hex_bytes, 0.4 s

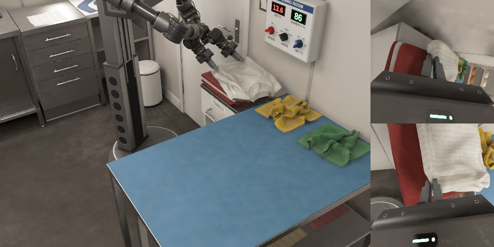R 127 1044 1998, 63 76 -18, 43 -53 -73, 6. L 282 1046 2091, 73 62 -30, 36 -71 -60, 7. Base. Camera 1959, -2 58 82, 100 4 0

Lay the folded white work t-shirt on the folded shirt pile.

7F07257D785E7CA82FF6481473A7A58577B8836EE3800800800
